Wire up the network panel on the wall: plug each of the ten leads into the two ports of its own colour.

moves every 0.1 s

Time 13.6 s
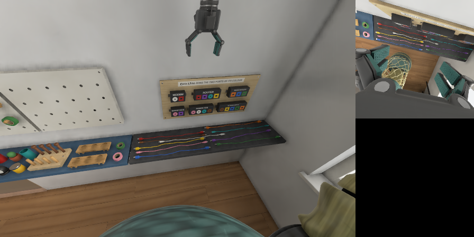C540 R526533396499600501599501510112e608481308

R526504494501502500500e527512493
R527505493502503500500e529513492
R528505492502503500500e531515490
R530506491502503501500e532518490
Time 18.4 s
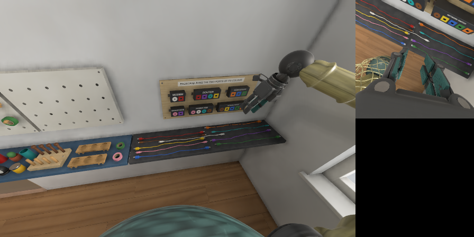C540 R587589373479595522592512536040e678565275

R495534506499482498500
R495539508499482498500
R495541509500482497500
R495540508500482497500
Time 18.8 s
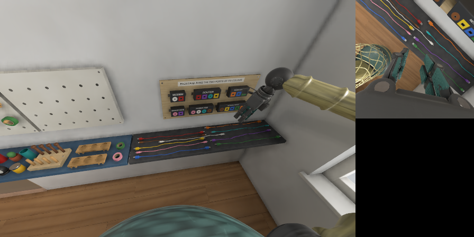C540 R585606376477596515579510560040e677565278

R496539507500482497500
R496537507500482497500
R496537507500482497500
R495540508500482498500
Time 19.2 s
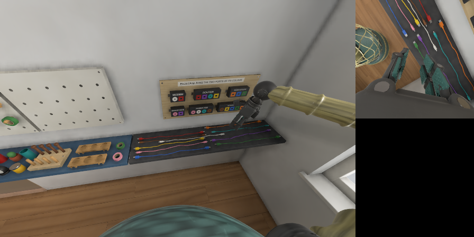C540 R583623379478597508560507580040e675563283

R495541508500482498500
R495540508501482497500
R496535507502482497500e492499519
R496530506502482497500
